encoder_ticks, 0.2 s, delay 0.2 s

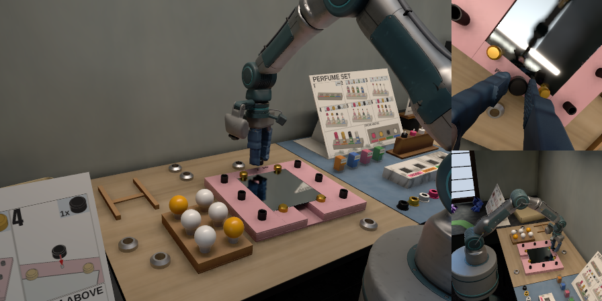R joints -5 45 87 3 54 -23, 621 65 67, -12 3 -99, -44 89 8, 28. Torso joints 114. Base. Camera -226 569 514, 83 -40 -39, -42 -91 4
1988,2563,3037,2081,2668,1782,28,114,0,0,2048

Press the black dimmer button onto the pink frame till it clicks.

1992,2574,3034,2081,2660,1778,0,114,0,0,2048
